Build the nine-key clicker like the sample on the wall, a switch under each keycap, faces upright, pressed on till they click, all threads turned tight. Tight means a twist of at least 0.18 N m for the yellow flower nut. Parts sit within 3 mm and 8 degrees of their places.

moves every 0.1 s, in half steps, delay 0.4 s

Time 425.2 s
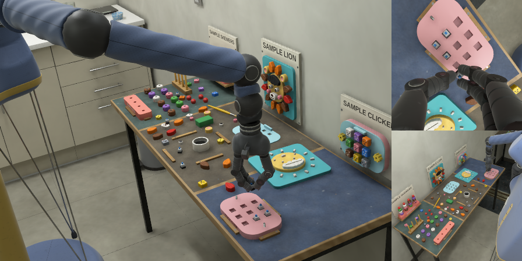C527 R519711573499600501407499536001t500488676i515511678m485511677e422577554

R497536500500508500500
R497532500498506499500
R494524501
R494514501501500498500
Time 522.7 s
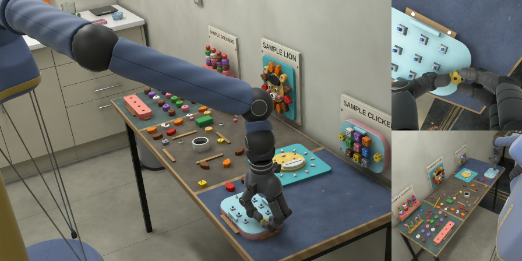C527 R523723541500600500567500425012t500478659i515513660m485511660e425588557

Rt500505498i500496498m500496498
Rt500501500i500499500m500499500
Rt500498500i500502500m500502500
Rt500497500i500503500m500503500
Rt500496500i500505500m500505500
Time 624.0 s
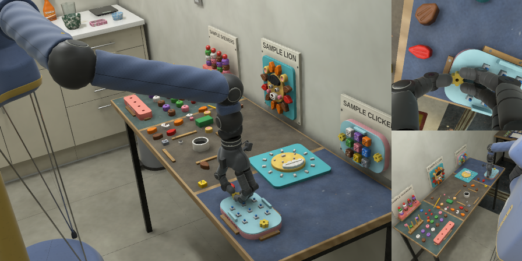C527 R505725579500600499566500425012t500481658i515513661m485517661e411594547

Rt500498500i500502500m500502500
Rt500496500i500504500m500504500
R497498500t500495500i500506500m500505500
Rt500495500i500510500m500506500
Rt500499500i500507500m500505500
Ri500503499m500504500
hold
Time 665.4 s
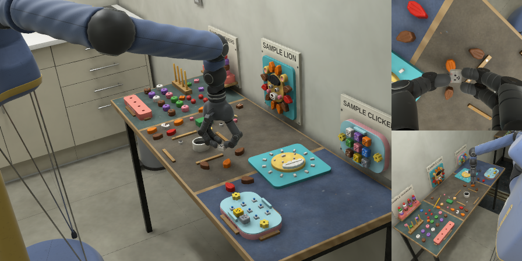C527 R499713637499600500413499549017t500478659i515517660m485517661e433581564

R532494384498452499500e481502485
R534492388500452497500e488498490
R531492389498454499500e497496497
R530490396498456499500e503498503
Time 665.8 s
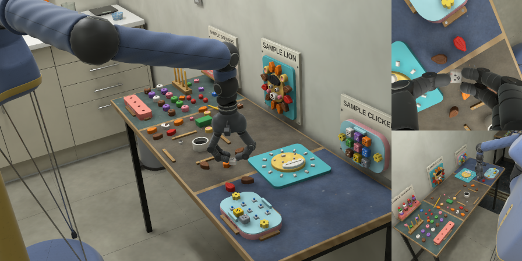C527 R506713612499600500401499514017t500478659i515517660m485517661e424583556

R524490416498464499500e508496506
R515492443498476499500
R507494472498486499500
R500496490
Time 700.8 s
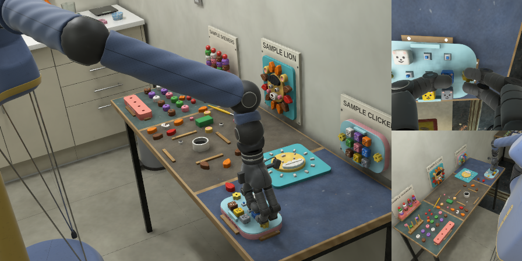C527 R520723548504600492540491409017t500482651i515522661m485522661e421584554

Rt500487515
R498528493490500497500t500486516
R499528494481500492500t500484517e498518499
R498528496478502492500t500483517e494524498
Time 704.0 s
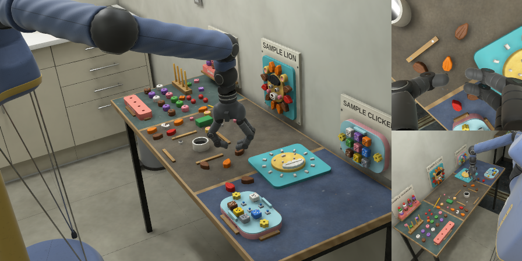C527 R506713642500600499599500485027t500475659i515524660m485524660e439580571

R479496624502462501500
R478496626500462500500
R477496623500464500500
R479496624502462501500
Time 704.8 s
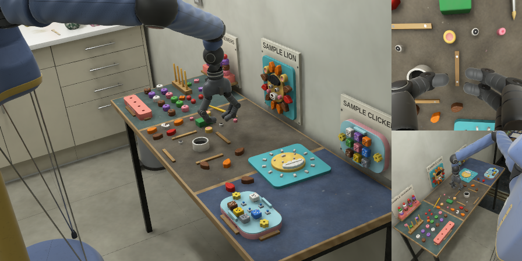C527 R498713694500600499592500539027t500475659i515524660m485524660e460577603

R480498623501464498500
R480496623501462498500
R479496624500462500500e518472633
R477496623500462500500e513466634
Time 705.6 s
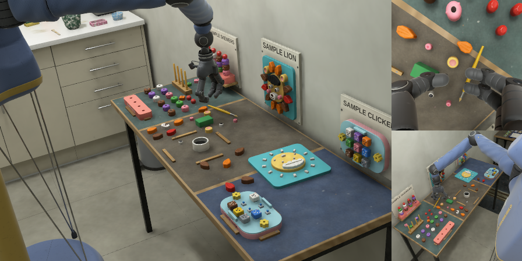C527 R489713753500600499552501586027t500475659i515524660m485524660e474574660

R477496623501462498500
R477498623501464498500
R480496620501464498500e468508618
R481496616501464498500e461506618
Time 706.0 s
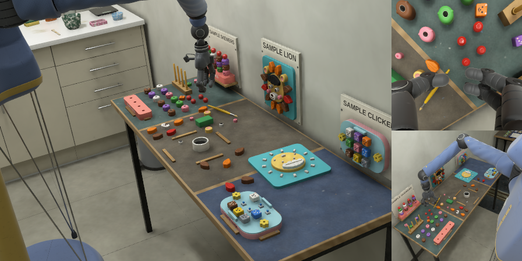C527 R485713778500600500528500596027t500475659i515524660m485524660e473574680

R483498597501470498500e463510599
R485506565501480498500e475516569
R492508535501490498500e484518541
R496506512e494512521
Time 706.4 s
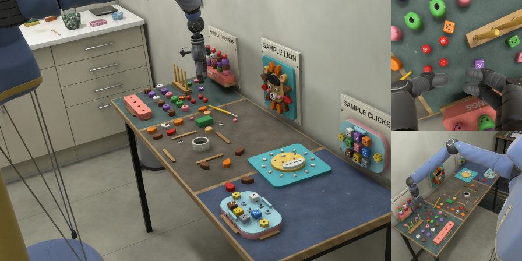C527 R481713805500600500500500600027t500475659i515524660m485524660e468574707

Re497506507
R498496499
hold
R496506499
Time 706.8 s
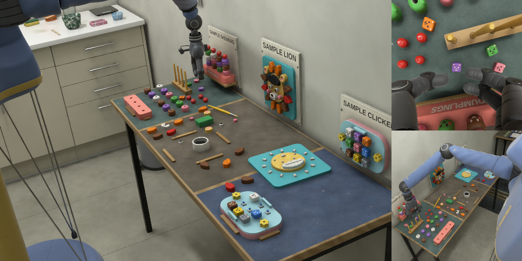C527 R479715818500600500486500599027t500475659i515524660m485524660e461576723

R496526499503500497500
R497544497502500494500
R497548497
R497540500503500497500
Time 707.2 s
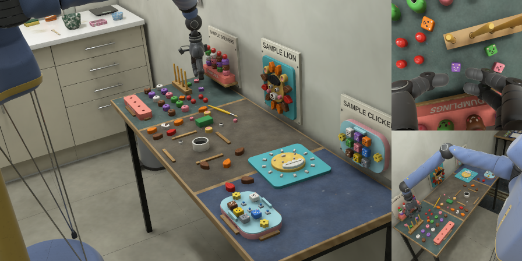C527 R479715818500600500486500599027t500475659i515524660m485524660e461575723

R497526500
R497516497
R497508500
R497504500
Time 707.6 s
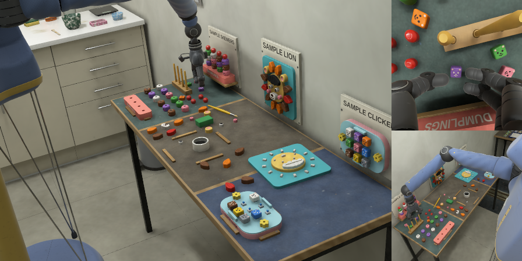C527 R479725818503600501486499599027t500475659i515524660m485524660e461581724

hold
hold
hold
hold
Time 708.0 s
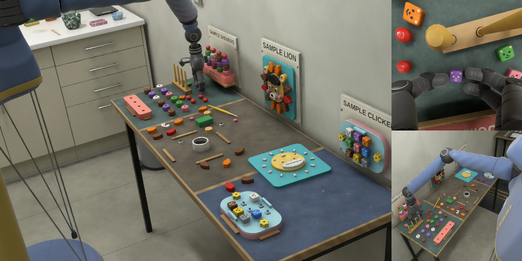C527 R479729818503600502486499599027t500475659i515524660m485524660e461585724

hold
R497496497
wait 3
Rt500505500i500495500m500495500
hold
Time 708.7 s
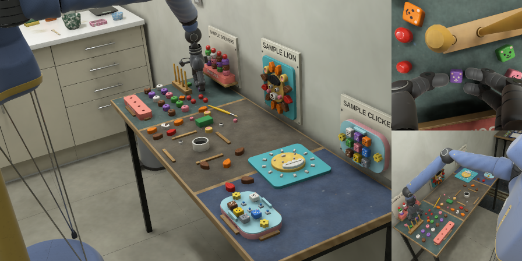C527 R479729817503600502487499599027t500475659i515524660m485524660e461585723

Ri500495500m500495500
Rt500503500i500495500m500495500
Rt500498500i500495500m500500501
Rt500500498i500499499m500499499
Rt500504497i500497498m500497498
Rt500509495i500495496m500494496
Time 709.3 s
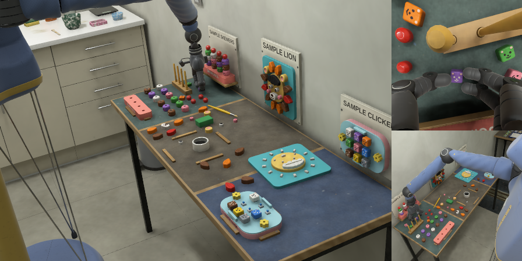C527 R479729817503600502487499599018t500479659i515520660m485519660e461585724

R496494499m500494497
R493486497t500510495i500493496m500492497
R493474497i500493497e500484503
R491458498
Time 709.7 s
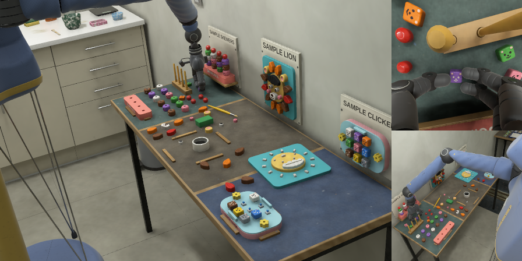C527 R479729817503600502487499599017t500478658i515518660m485518660e461585724

R495444493499502502500
R508438478499508502500
R516444449499518502500
R519464410499530502500e531486417
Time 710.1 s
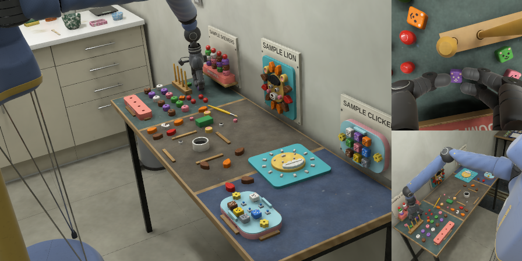C527 R478726817503600502487499599017t500478659i515518660m485518660e461582723

R519482384499536502500e535494397
R518492376500538503500
R518498376499540504500
R519498379497540503500e520506393
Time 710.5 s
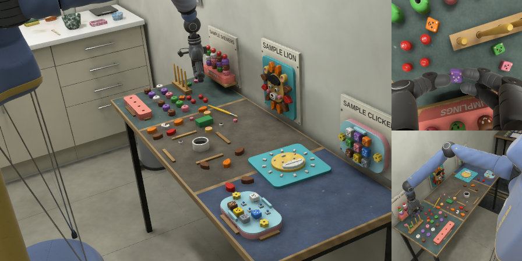C527 R479715811503600501494499600017t500478659i515518660m485518660e465575715

R519498379497540503500e514502393
R519496379499540502500e510502389
R518496376499540502500
R518496376499540502500
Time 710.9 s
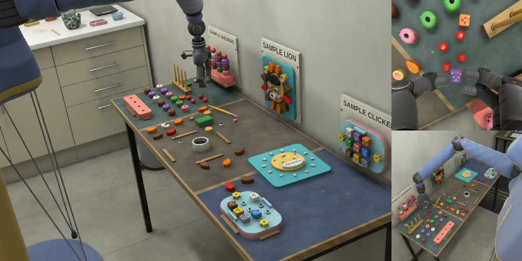C527 R484713785502600501522499597017t500478659i515518660m485518660e472574689

R517500377499540502500
R519498379500540500500
R519496379500540500500
R520496377499540502500e479498396
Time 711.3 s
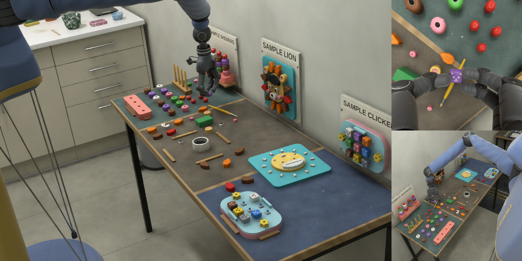C527 R489712757501600500551499586017t500478659i515518660m485518660e474574663

R517496377499540502500e475494400
R519496379498540499500
R518496376498540499500
R518498376499540502500
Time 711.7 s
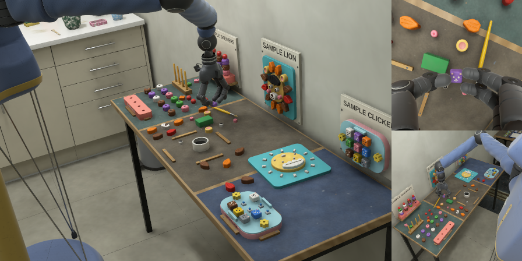C527 R494713730500600501575499566017t500478659i515518660m485518660e471577635

R520496377500540500500
R520496377498538499500e457504413
R519498379498538499500
R519496379500540500500
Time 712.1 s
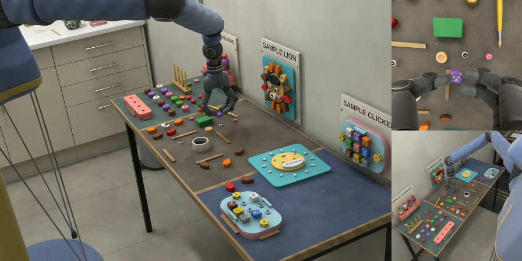C527 R498713703500600500592500540017t500478659i515518660m485518660e464577612

R518498376499540502500
R518496376497540500500
R520496380498540499500
R520496377498540499500
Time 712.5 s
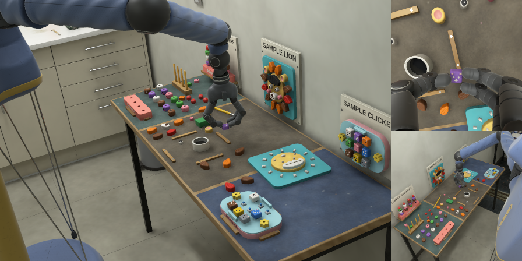C527 R503713675500600501599500511017t500478659i515518660m485518660e454578591

R520496377498540499500
R519496379498540499500e456508456
R519498379498540499500e459510462
R520496377498540499500e467510468
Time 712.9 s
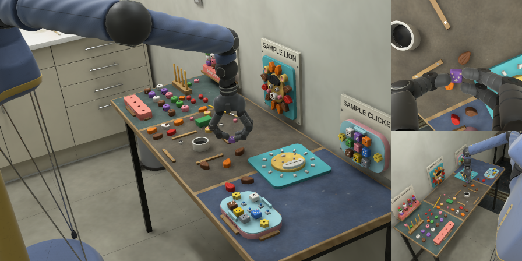C527 R509713644500600500597500476017t500478659i515518660m485518660e440580571

R519494379497540500500e473506476
R519494379497540500500e481504482
R519494379496538499500e483504486
R518492376496538499500
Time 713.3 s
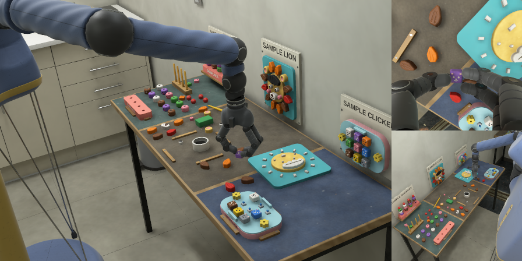C527 R513713620500600500587500451017t500478659i515518660m485518660e432582563

R519490381497540500500
R517492387496538502500
R514492406496530499500
R509492438496520499500
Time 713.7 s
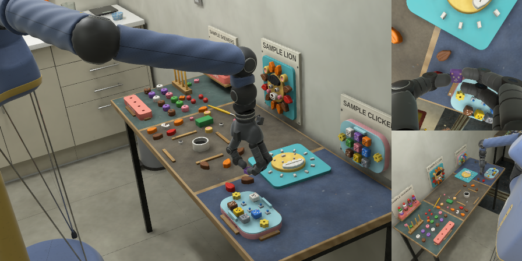C527 R518712593499600499568500427017t500478659i515518660m485518660e425583557

R504494467497512500500
R502494488
R498496499
hold
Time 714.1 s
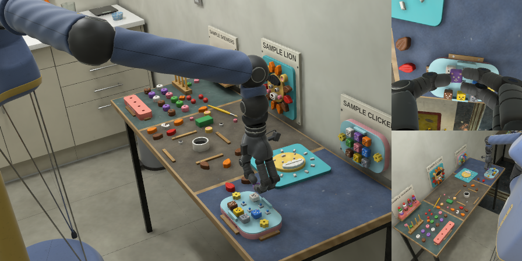C527 R522711566498600498544500410017t500478659i515518660m485518660e423583556

hold
hold
hold
R497496503
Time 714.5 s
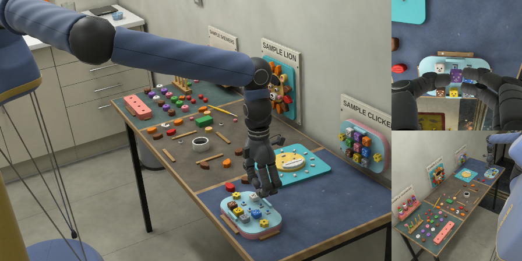C527 R523711564497600498541499409017t500478659i515518660m485518660e424583556

R496496505
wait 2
R494510501500498500500
R494524501
R495528503500498500500
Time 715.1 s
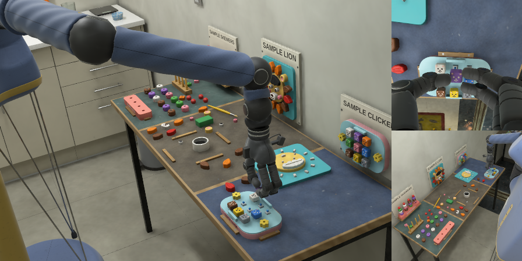C527 R523711564497600497541499409017t500478659i515518660m485518660e424583556

R496528502
R494520501
R494512501e511508514
R497506500
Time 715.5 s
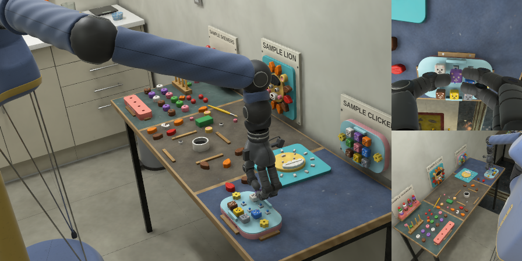C527 R523714564497600497542499409017t500478659i515518660m485518660e425582557

R497504500
R494506501
R496504502e514508514
Re511508512
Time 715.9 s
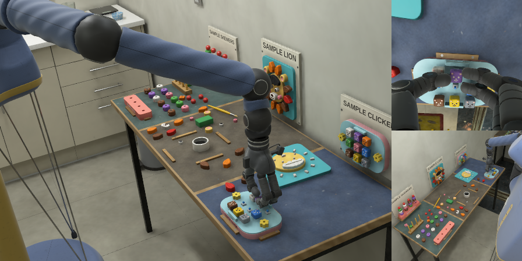C527 R523720564497600497542499409017t500478659i515518660m485518660e427583559

R497500500t500509496i500491495m500491495
hold
hold
Rt500504498i500496498m500496498
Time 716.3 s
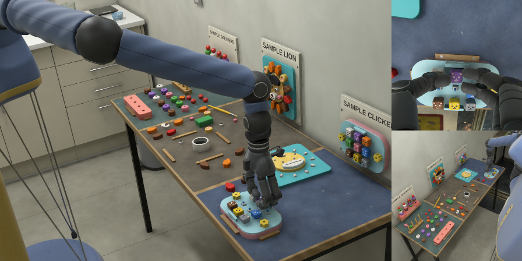C527 R523721565497600498542499409017t500479658i515518661m485519661e427585559

Rt500500499i500500501m500500501
Rt500498500i500502500m500502500
Rt500497500i500503500m500503500
Rt500497501
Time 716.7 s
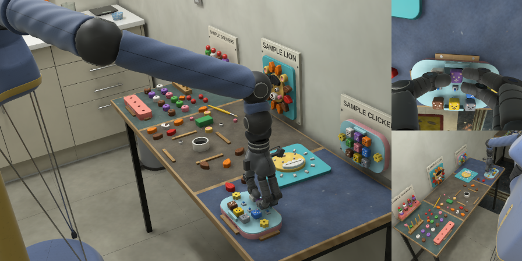C527 R523721564497600498542499409017t500479658i515518661m485518660e427585559

hold
R496496502
R496492502t500497502
R496486502
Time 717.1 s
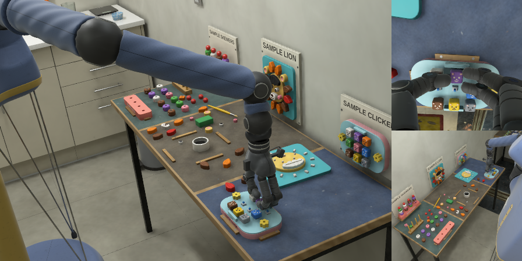C527 R523722564497600498542499409020t500478657i515520661m485521661e427585559

R496478502t500498501e509488508
R500480490500500497500t500501500
R508492471498500493500
R512500469499500492500
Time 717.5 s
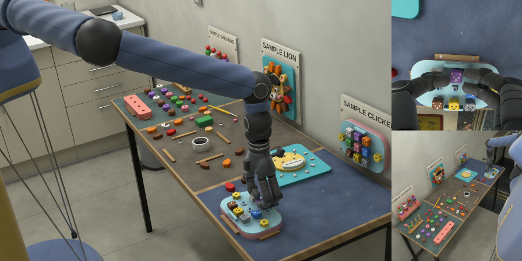C527 R523721564497600498542499409022t500477658i515521661m485521661e427585559

R504504485t500501500i500500499
R497510497
R496516502
R495518503
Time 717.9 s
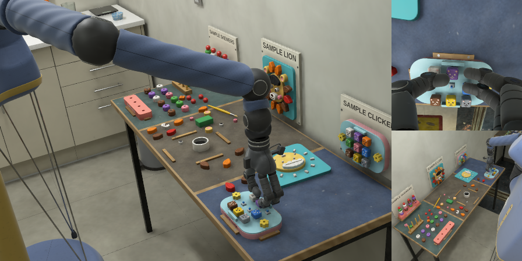C527 R524719561500600497542497409023t500476659i515521661m485521661e425584557

R495524503
R496530502t500497504e519510521
R497532497e517518517
R498532496t500493509
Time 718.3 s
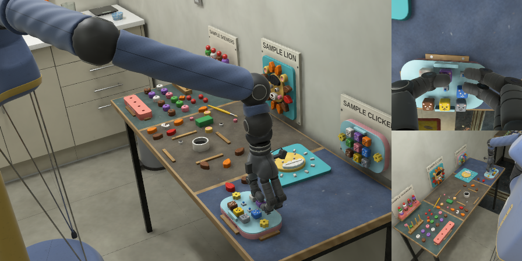C527 R525721560501600497543497410021t500478657i515521660m485522661e426584558

Rt500492511
Rt500490512
Rt500489514
R497526495t500485515i500503500m500503499
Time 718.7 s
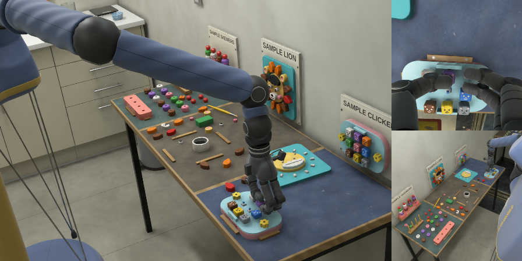C527 R525723561501600499543498410017t500482651i515521660m485522661e427585559

R497506495t500483516
R498484496t500481516m500502500
R496470499t500481514
R494462508
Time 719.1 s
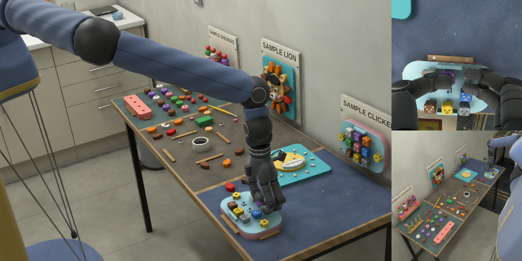C527 R525723561501600500543500410017t500482651i515521660m485522661e427586559

R488460524496494499500t500490504
R485460547498488499500t500505496
R478474585502480501500t500511492
R472492617502470501500t500511492
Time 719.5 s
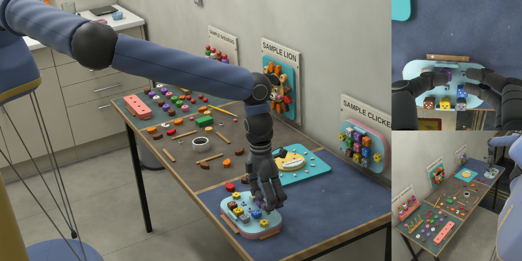C527 R525718560501600498542498409035t500467666i515524660m485524660e423587556

R473498632502464501500
R473498632503464503500
R471498634503466503500t500501499
R470498633502466504500
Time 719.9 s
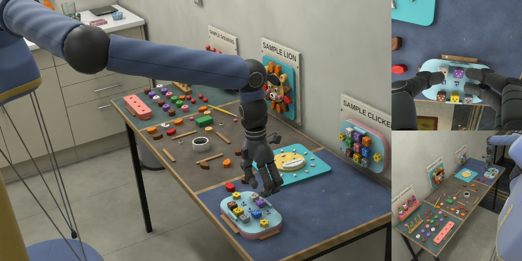C527 R523712570502600498550497414033t500468664i515524660m485524660e421587554

R470498633503464503500
R473498632503464503500
R471498631503466503500
R473496632502466501500
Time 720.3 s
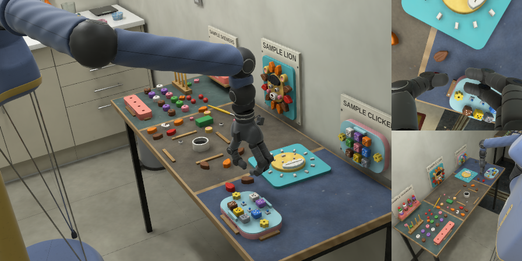C527 R516713603501600498574498433027t500474659i515524660m485524660e427584559

R472496629502466501500
R473496632502466501500e558484568
R471498631502466501500e560482575
R472496629502464501500e561482580
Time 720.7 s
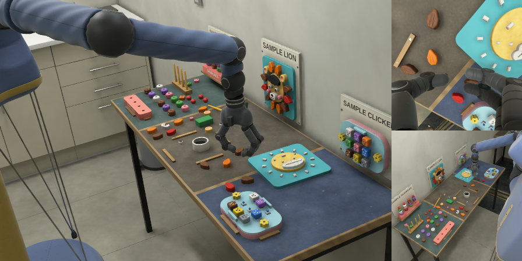C527 R511713632500600499589499455027t500474659i515524660m485524660e437581569

R474496628502466501500e557482585
R473496632503466500500e557482592
R473496632501466498500
R471496631500464500500
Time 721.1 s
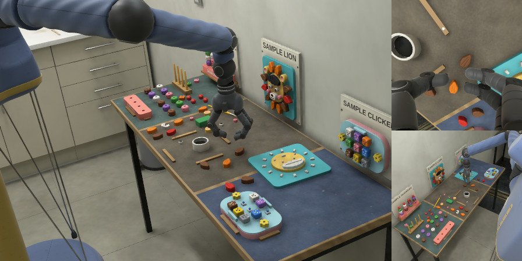C527 R506713658500600499597500477027t500474659i515524660m485524660e447578581

R472496629502464501500e547490607
R471496631502466501500e543488612
R473496632502466501500e538496616
R472498629500466500500e532498619
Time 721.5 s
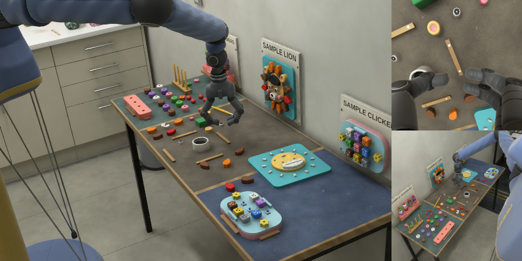C527 R500713687501600500600499504027t500474659i515524660m485524660e460574601

R472496629501466498500e526514608
R473494632503464500500e520524606
R471498628502464501500e515518615
R472496629501466498500e510506621
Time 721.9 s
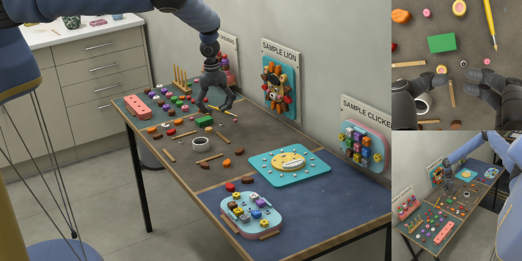C527 R494713716500600500595500530027t500474659i515524660m485524660e469572626

R473496632501466498500e504504625
R473496632501466498500e499502625
R473494632501466498500e492502627
R471496628500466500500e486508625
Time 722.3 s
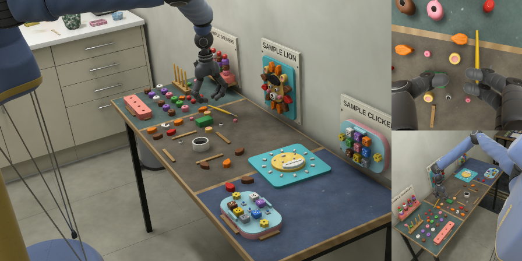C527 R489713745499600500584501555027t500474659i515524660m485524660e474574652

R474488631500464500500e480502626
R472476629501464498500e473492622
R464450628503466500500e468478613
R457432622501466498500e464468605
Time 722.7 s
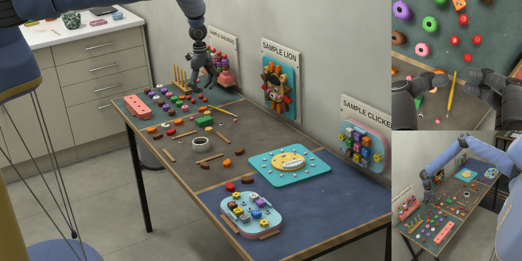C527 R482713778500600499564500577027t500474659i515524660m485524660e472574688

R454448623501464498500e455484616
R456480624501466498500e447502622
R476502625500468500500e437516629
R497508621501470498500
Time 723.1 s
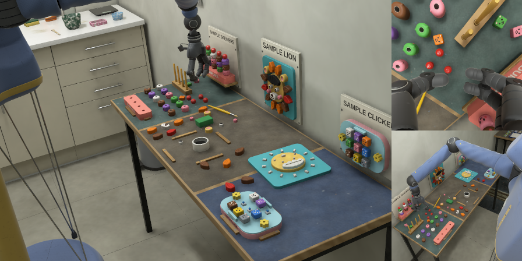C527 R477708803499600500544501590027t500474659i515524660m485524660e467571707

R502536592501478498500
R498566553501488498500
R499560520501494498500
R499534502
